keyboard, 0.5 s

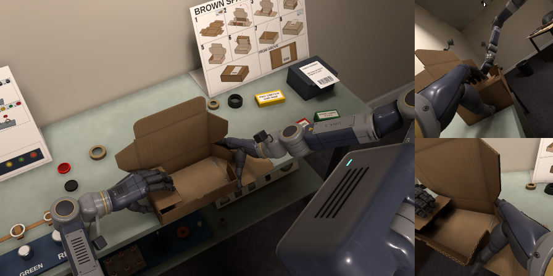R 11 932 685, -62 67 -41, -54 0 84, 96, tips 10 -36 106, 20 128 108, 3 127 112, -12 125 111, -28 117 92. L -139 903 574, 61 72 32, -64 69 -33, 74, tips 14 1 124, 21 -88 125, 4 -89 125, -13 -88 122, -27 -89 109. Base. Camera 1758, -2 76 65, 100 2 0

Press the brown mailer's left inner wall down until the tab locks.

R> a2 f1 s1 x1 thumb 2 1 1 L> x13 thumb 1 -4 0 little 0 -1 0
